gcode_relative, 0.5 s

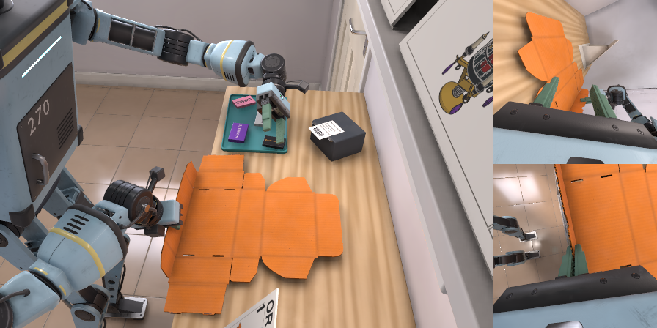R 380 -122 40, 22 45 -86, 97 1 26, 3. L 599 115 150, 6 -94 -34, -48 -33 81, 60. Base. Camera 613 -734 811, -7 74 -67, 99 10 0

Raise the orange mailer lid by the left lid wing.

T1 G91 G1 X13.0 Y2.5 Z-0.9 A-1.1 B26.0 C-1.4 S0.1
